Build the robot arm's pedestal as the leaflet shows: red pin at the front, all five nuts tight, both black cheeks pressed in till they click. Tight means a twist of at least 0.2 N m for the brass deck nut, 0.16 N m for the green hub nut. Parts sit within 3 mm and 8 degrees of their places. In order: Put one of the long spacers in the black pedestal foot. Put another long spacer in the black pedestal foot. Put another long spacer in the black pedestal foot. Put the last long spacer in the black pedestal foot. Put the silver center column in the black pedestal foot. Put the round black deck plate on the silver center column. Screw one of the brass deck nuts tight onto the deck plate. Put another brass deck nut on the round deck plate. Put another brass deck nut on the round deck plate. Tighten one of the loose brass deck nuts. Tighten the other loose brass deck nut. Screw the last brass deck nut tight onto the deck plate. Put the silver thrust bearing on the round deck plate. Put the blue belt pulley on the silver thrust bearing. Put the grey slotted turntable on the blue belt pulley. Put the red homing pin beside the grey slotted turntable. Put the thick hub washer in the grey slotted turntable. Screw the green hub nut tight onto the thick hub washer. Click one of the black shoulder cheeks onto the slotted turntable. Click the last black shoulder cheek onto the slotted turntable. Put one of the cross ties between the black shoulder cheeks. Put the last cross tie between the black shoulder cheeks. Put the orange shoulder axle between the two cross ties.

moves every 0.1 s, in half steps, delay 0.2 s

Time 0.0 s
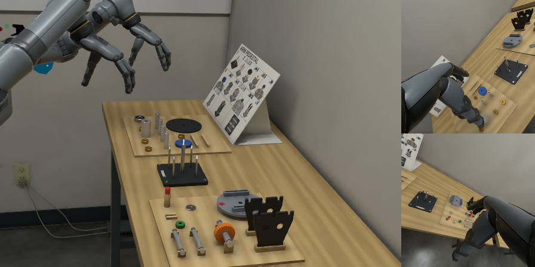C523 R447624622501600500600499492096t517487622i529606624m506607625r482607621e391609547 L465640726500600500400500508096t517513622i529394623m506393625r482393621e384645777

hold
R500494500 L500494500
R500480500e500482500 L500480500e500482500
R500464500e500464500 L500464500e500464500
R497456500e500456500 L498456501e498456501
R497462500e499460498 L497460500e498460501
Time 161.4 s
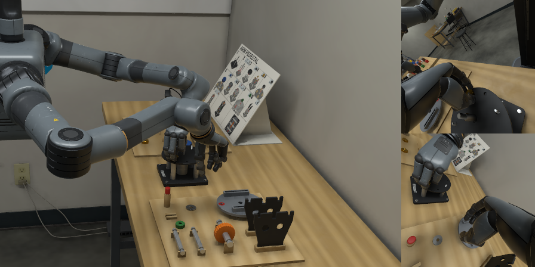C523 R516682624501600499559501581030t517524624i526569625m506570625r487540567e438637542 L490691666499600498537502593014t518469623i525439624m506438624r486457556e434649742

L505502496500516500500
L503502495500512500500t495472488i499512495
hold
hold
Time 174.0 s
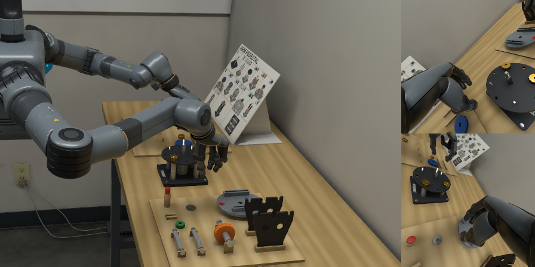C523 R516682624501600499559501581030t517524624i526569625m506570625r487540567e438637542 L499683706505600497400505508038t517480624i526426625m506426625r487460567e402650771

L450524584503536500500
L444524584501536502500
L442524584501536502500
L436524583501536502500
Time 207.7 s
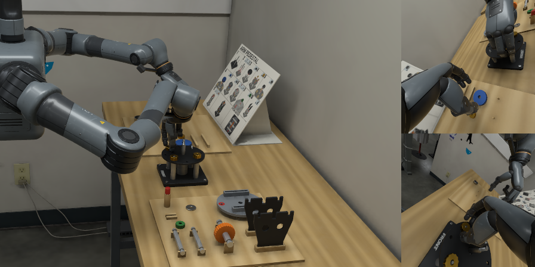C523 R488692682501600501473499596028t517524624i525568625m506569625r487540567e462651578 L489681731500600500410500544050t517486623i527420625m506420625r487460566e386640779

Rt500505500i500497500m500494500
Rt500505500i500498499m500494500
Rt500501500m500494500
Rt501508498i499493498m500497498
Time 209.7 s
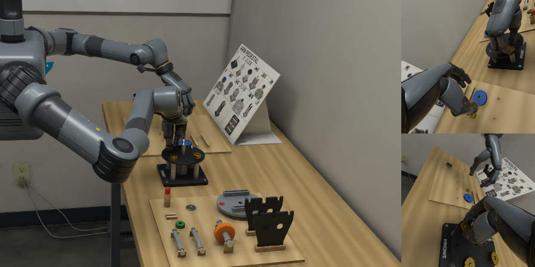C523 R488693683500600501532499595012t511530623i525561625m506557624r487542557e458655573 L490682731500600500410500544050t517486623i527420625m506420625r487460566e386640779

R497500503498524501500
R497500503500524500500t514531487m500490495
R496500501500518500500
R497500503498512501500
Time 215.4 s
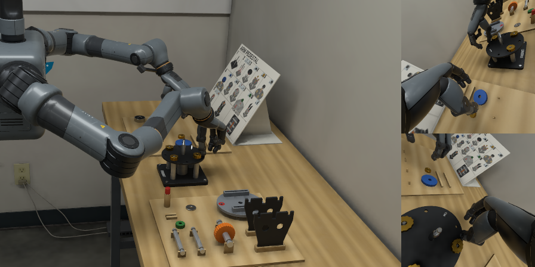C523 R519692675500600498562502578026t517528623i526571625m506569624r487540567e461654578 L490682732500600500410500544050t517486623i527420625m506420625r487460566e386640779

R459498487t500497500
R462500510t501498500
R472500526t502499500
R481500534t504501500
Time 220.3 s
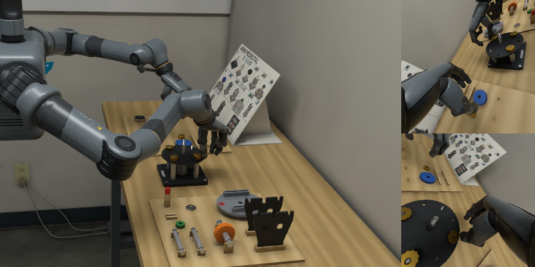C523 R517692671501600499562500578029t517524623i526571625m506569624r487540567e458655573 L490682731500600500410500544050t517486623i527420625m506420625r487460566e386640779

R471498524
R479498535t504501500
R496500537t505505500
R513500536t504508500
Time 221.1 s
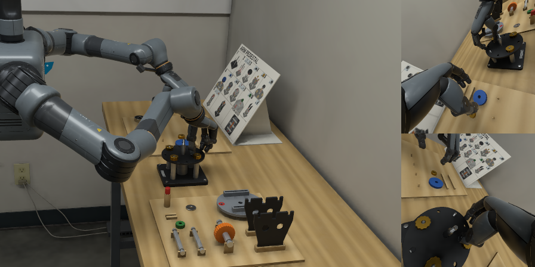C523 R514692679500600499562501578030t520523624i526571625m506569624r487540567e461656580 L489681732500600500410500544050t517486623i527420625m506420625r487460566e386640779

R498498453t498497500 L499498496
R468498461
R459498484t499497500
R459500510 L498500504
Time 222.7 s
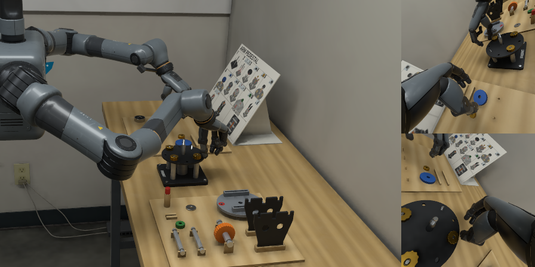C523 R517692671501600499562500578027t517527623i526571625m506569624r487540567e458655573 L490681731500600500410500544050t517486623i527420625m506420625r487460566e386640779

R470500527t502498501
R479500535
R496500537t504505500
R513500536t504508499
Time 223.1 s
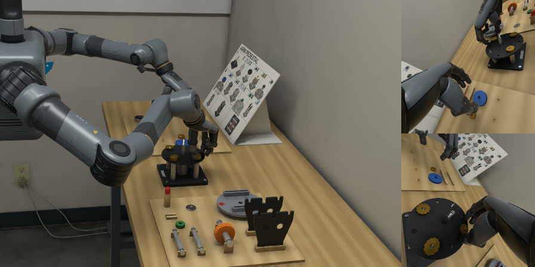C523 R510692672501600499562500578036t514518624i526571625m506569624r487540567e458656573 L490681731500600500410500544050t517486623i527420625m506420625r487460566e386640779

R534498529t502510499
R549500517t500511498
R547500485t497508499
R528500459t498502500
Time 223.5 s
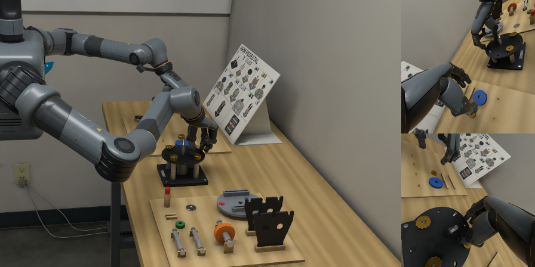C523 R514692679500600499562501578031t521523624i526571625m506569624r487540567e461656580 L489681731500600500410500544050t517486623i527420625m506420625r487460566e386640779

R498498453t498498500e489490458
R468498464t499496500
R459500487t499497500
R460500512 L500500503
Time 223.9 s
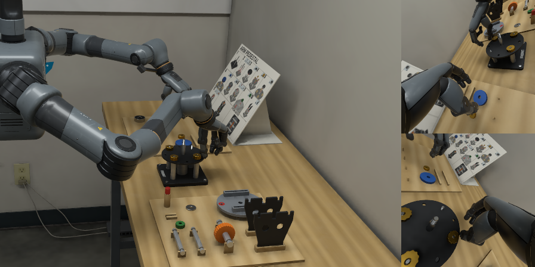C523 R517692671501600499562500578027t517526623i526571625m506569624r487540567e459654572 L490681731500600500410500544050t517486623i527420625m506420625r487460566e386640779

R469500525t502499501
R481500534
R496500537t505505500
R513500536t504508499
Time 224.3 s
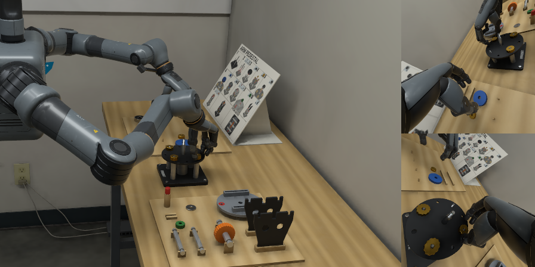C523 R510692672501600499562500578036t514518624i526571625m506569624r487540567e458655573 L490681731500600500410500544050t517486623i527420625m506420625r487460566e386640779

R534500529t503510499 L501502502
R548500521t500511499
R535500508t498508499
Rt497501500
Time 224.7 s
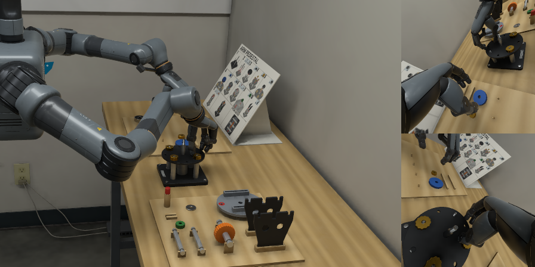C523 R512692678500600499562501578033t521521624i526571625m506569624r487540567e460655578 L489681731500600500410500544050t517486623i527420625m506420625r487460566e386640779

Rt498497500
L499498498
R500500500
R501500502
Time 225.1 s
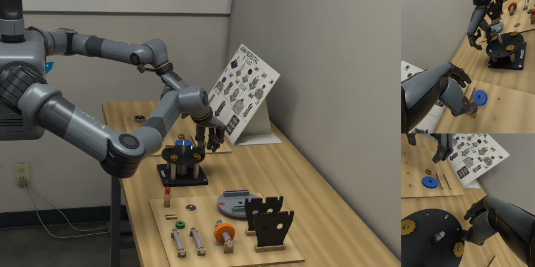C523 R517692679501600499562500578028t517525624i526571625m506569624r487540567e461655580 L489681731500600500410500544050t517486623i527420625m506420625r487460566e386640779

L500500500
hold
hold
R511498476
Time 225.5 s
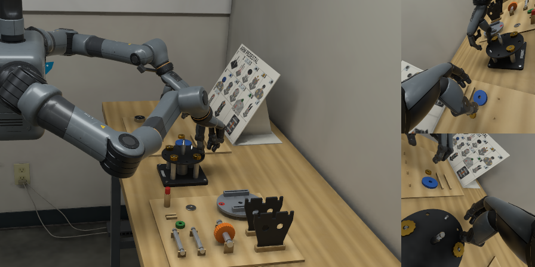C523 R517692679501600499562500578030t517524624i526571625m506569624r487540567e461655580 L490682731500600500410500544050t517486623i527420625m506420625r487460566e386640779

R519500454
R499500452
R469498466
R459498487
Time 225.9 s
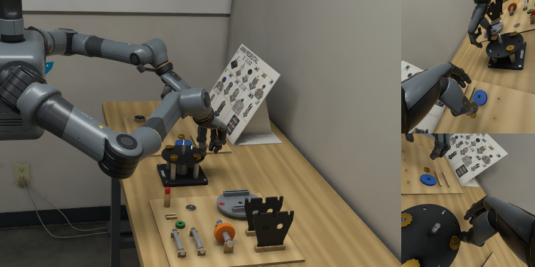C523 R519692673501600499562500578030t517524624i526571625m506569624r487540567e460654575 L490682731500600500410500544050t517486623i527420625m506420625r487460566e386640779

R459500507
R471502524
R481502534
R495502535t504504500
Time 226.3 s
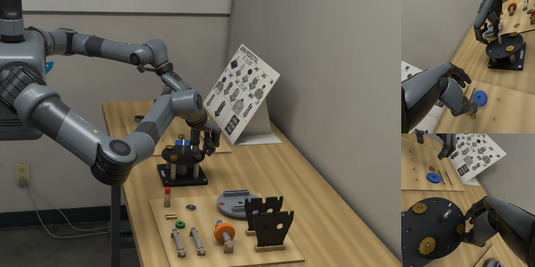C523 R511692671501600499562500578033t514521624i526571625m506569624r487540567e457656572 L490681731500600500410500544050t517486623i527420625m506420625r487460566e386640779

R505502532t505508500
R511500520t503511499
R508500509500500500500t501511499
Rt500507499
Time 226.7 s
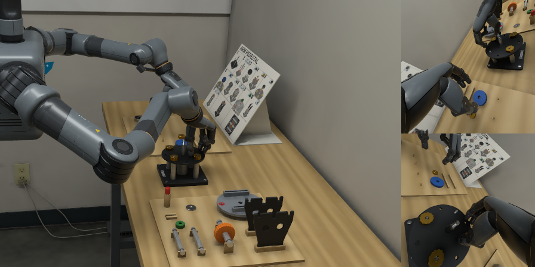C523 R510692677500600499562501578034t519519624i526571625m506569624r487540567e459656577 L489681731500600500410500544050t517486623i527420625m506420625r487460566e386640779

Rt499504499
R500498497t498498500
Rt498496500 L500500500
R514500504t498495501
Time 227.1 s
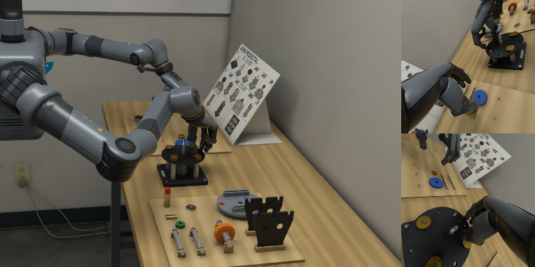C523 R511692677500600499562501578025t519528623i526571625m506569624r487540567e460656577 L489681731500600500410500544050t517486623i527420625m506420625r487460566e386640779

R536502509t497494501
R546502496
R543502468
R518502449
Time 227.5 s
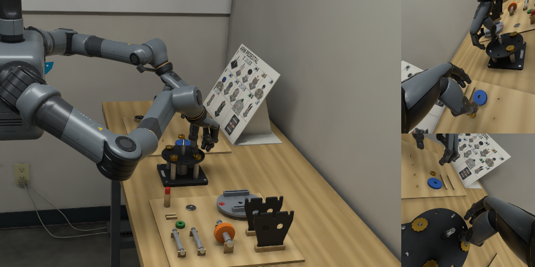C523 R515692679500600499562501578031t519523624i526571625m506569624r487540567e461655580 L489681731500600500410500544050t517486623i527420625m506420625r487460566e386640779

R487500449t500501500e482492450
R464498462
R453498484
R459500500
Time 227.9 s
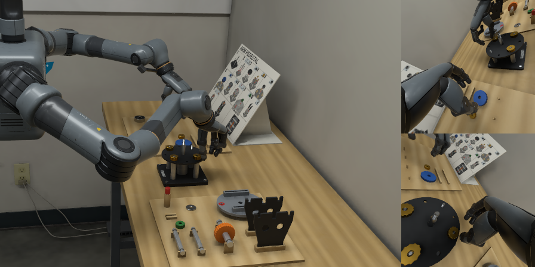C523 R516692669501600499562501578031t516523624i526571625m506569624r487540567e458654571 L490681731500600500410500544050t517486623i527420625m506420625r487460566e386640779

R475498507 L500502503
R491498508500490500500
R497498505500476500500
R500498500500456500500
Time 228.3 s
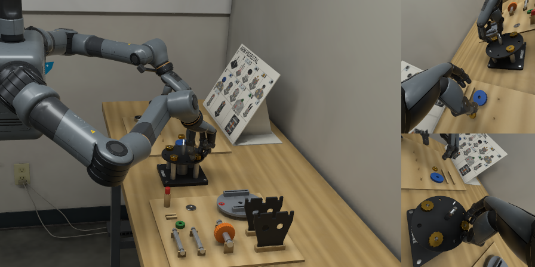C523 R509692669501600499562501579030t516523624i526571625m506569624r487540567e456655569 L490682731500600500410500544050t517486623i527420625m506420625r487460566e386640779

R500500500500438500500
R500500500502426499500
R500500500502422499500
R500498500501430502500
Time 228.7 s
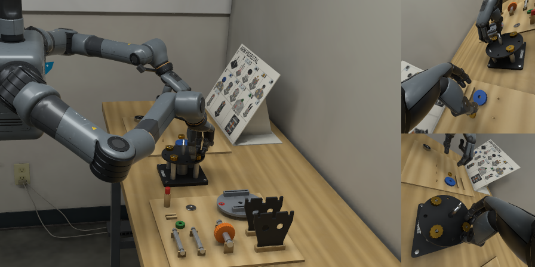C523 R509692669501600499529501596030t516523624i526571625m506569624r487540567e459650570 L489682731500600500410500544050t517486623i527420625m506420625r487460566e386640779

R501498502501446502500
R500500500503466500500
R499504498503486500500
R499506498
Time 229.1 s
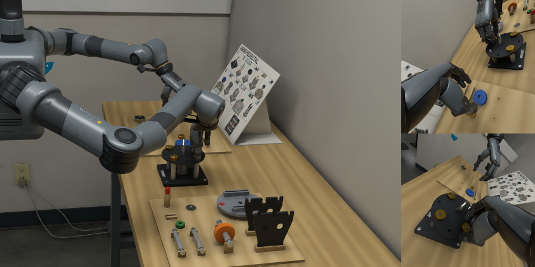C523 R509692669501600500483500599030t516523624i526571625m506569624r487540567e462649576 L489682731500600500410500544050t517486623i527420625m506420625r487460566e386640779

hold
hold
hold
hold
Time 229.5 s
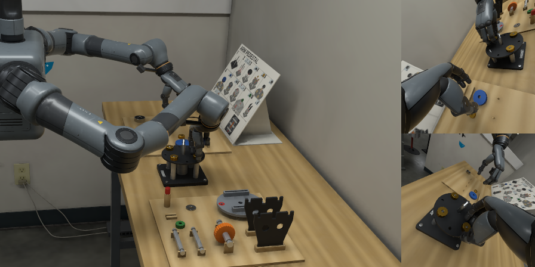C523 R509693669501600501480499598030t516523624i526571625m506569624r487540567e462649576 L489682731500600500410500544050t517486623i527420625m506420625r487460566e386640779

hold
R499498498
hold
R499500498
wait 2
R501502502501500502500
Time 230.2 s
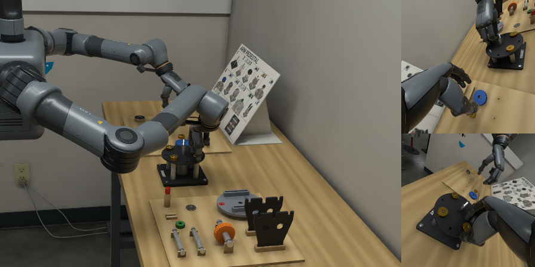C523 R509692669501600501480499598030t516523624i526571625m506569624r487540567e462649576 L489682731500600500410500544050t517486623i527420625m506420625r487460566e386640779

hold
R500502503
Rt501500500
R500502500
R500502500498498501500t501500499
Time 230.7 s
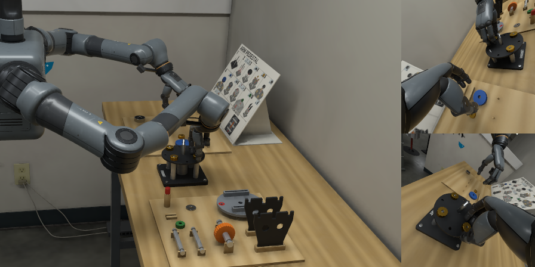C523 R509693669500600502480498598030t516523624i526570625m506569624r487540567e462649576 L489682731500600500410500544050t517486623i527420625m506420625r487460566e386640779

hold
R500502500500500500500i500499500
Ri500497500m500498500
Rt500499500i500495500m500496500
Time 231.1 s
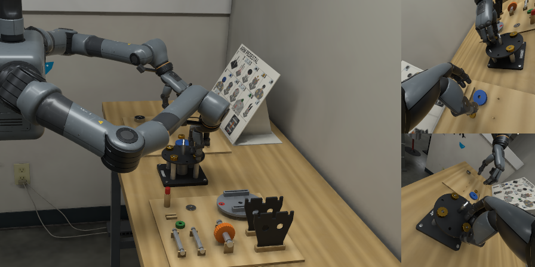C523 R509693669500600501479499598031t517523623i526570625m506569624r487540567e462649577 L489682731500600500410500544050t517486623i527420625m506420625r487460566e386640779

R502500499
Ri500495500m500496501
Ri500495500m500496501
Ri500495500m500495500
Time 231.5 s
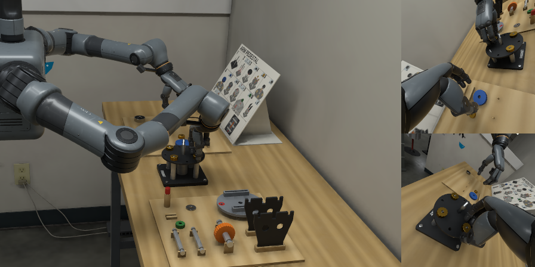C523 R509693669500600502479498598028t517522623i525566625m506566624r487540567e462649577 L489682731500600500410500544050t517486623i527420625m506420625r487460566e386640779

Ri499494500m500494500
Ri499495500m500494500
Ri499494500m500500499
Rt501507499i500497498m500497498
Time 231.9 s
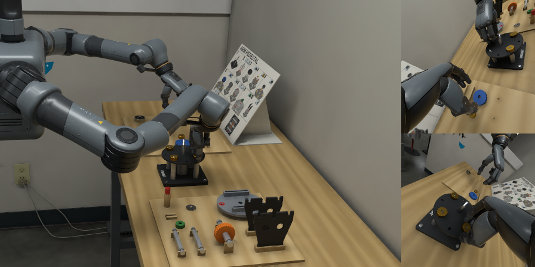C523 R509692669500600502479498598023t517522623i525561625m506561625r487540567e462649577 L489682731500600500410500544050t517486623i527420625m506420625r487460566e386640779

R500502497t502518496i499492496m500492495r500501498
Rt503529492i499487494m500487494r500500497
Rt503530490i499485494m500486493r500500497
Rt503527491i499484494m500484493r500500497
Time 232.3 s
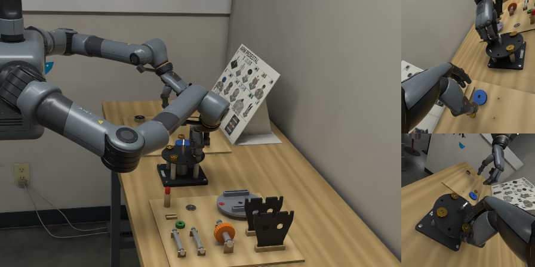C523 R509692669500600501479499598017t517526622i525559624m506560624r487540566e462649577 L489682731500600500410500544050t517486623i527420625m506420625r487460566e386640779

Rr500500497
Rt502520494i499487496m500487495r500500497
Rt502521493r500500497
Rt502524492i499486495m500486494
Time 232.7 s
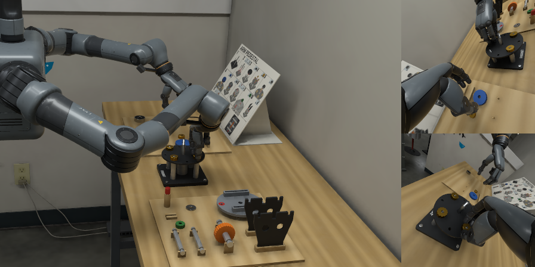C523 R509692669500600501479499598015t517528623i525558624m506559624r487540562e462649577 L489682731500600500410500544050t517486623i527420625m506420625r487460566e386640779

Rt503528490i499484493m500484492r500501497
hold
R502502499500504500500
R502502499500510500500i499485494r500501499
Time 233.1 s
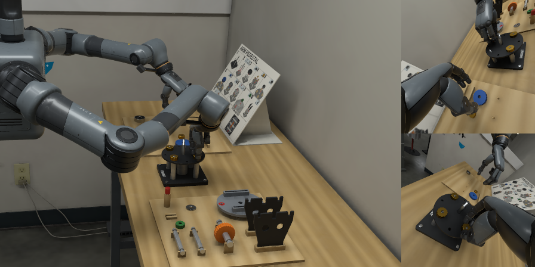C523 R509692669500600501479499598015t517527623i524558624m506559624r487541558e462649576 L489682731500600500410500544050t517486623i527420625m506420625r487460566e386640779

R500502497500518500500
R500502497500522500500
R502502499500528500500
R502500499500532500500
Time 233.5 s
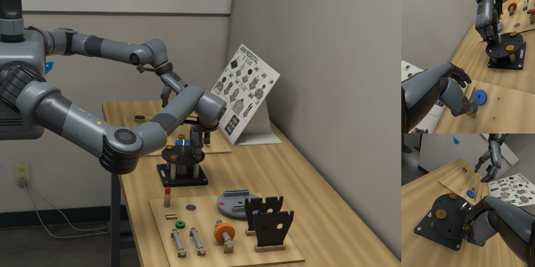C523 R509692670500600501491499600015t515527623i524558624m506559625r487542557e461650574 L489682732500600500410500544050t517486623i527420625m506420625r487460566e386640779

R502500499500536500500
R502500499501536502500
R502500499501534502500
R502500499500534500500
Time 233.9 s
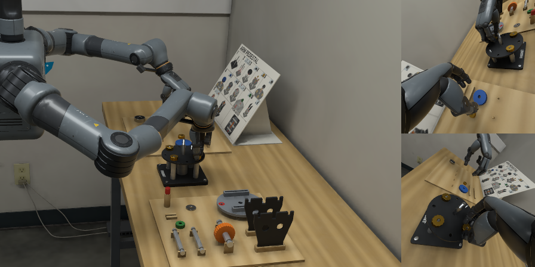C523 R509692670500600501516498599015t514527623i524557624m506560625r487542557e459650570 L489682732500600500410500544050t517486623i527420625m506420625r487460566e386640779

R500500497500532500500
R500500497500530500500t508528490r500501499
R502500496500528500500
R502500496500526500500
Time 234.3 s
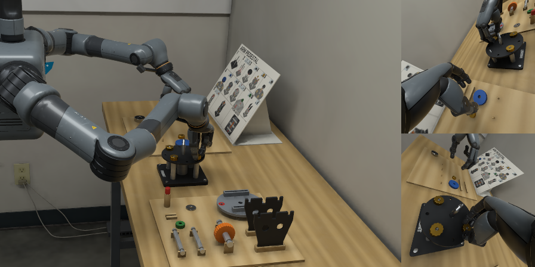C523 R509692670501600502538498593014t513528623i524557624m506560625r487542557e457652568 L489682732500600500410500544050t517486623i527420625m506420625r487460566e386640779

R500500497500526500500t510527490
R500500497500524500500
R500500497498518501500
R500500497498512501500
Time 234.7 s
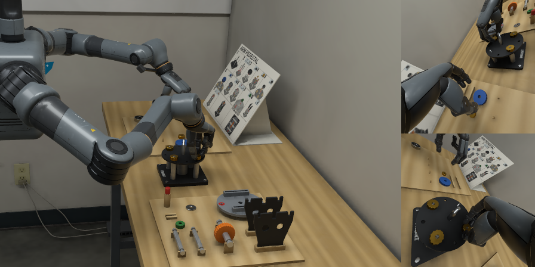C523 R509692670501600502554498584014t515528623i524557624m506560625r486543556e456654568 L489682732500600500410500544050t517486623i527420625m506420625r487460566e386640779

R500500497500510500500e502498499
R500500497500510500500
R500500497500510500500 L500498497
R500500497500510500500
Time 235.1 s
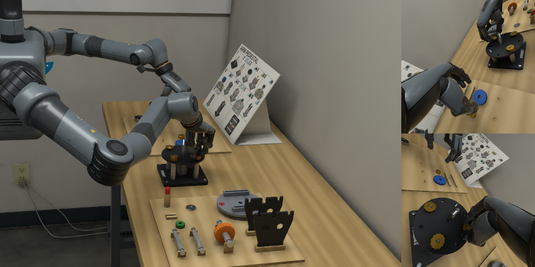C523 R509692670501600501560498580014t515528623i524557624m506560625r486543556e456654568 L489682732500600500410500544050t517486623i527420625m506420625r487460566e386640779

R500500497500510500500
R500500497500510500500
R500500497498508501500
R500500497498508501500
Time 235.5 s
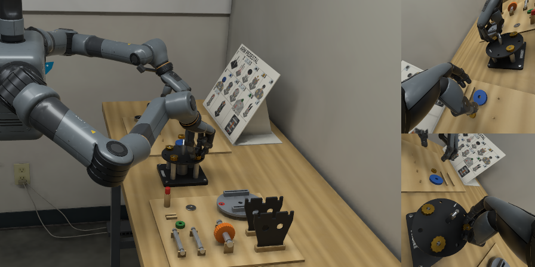C523 R509692670501600502565498576014t515528623i524557624m506560625r486543556e456655568 L489682731500600500410500544050t517486623i527420625m506420625r487460566e386640779

R500500497500510500500
R500500497500512500500
R500500497500516500500t509527490m500483491
R500500497500522500500
